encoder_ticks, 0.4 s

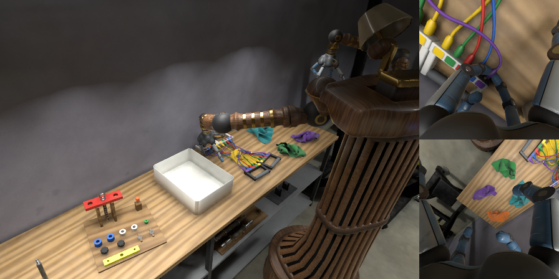R joints 47 107 -70 113 113 -100 43, 570 -152 526, 0 0 -100, 88 47 0, 163, tips 0 -148 155, 79 1 179, 0 35 132, -80 0 179. L joints 74 80 -114 80 92 -60 30, 634 590 21, 6 -14 -99, -91 -41 0, 163, tips 0 149 155, 11 5 176, 0 -34 132, -17 4 178. Torso joints 399. Base. Camera -903 1095 1170, 80 -26 -54, -28 -96 5
2581,3264,1246,3335,3335,908,2542,163,0,-148,155,79,1,179,0,35,132,-80,0,179,2886,2957,752,2957,3090,1363,2390,163,0,149,155,11,5,176,0,-34,132,-17,4,178,399,0,0,2048

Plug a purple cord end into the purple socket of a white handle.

2580,3264,1246,3335,3335,908,2542,163,0,-148,155,80,1,179,0,35,132,-80,0,179,2880,2955,755,2948,3090,1363,2388,163,0,148,155,-4,0,167,0,-34,133,0,0,169,399,0,0,2048
